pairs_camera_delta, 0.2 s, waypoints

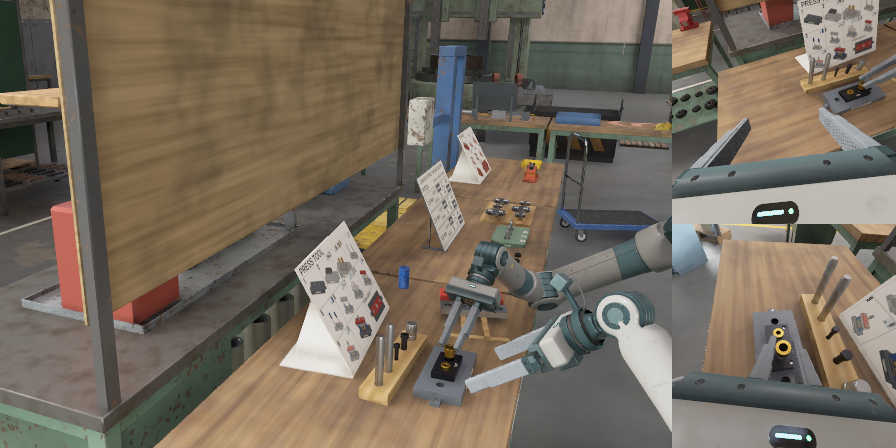R 279 290 1504, -47 80 -37, -79 -20 58, 29. L 275 256 1105, -65 46 60, 56 -24 79, 128. Base. Camera 798, 2 -96 -29

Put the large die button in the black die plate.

R: position x=+0 y=+15 z=+4 rotation rx=+0.1 ry=+0.0 rz=+0.1 grip=-29 | L: position x=+0 y=+0 z=+0 | base forward=+0 left=+0 turn_left=+0.0
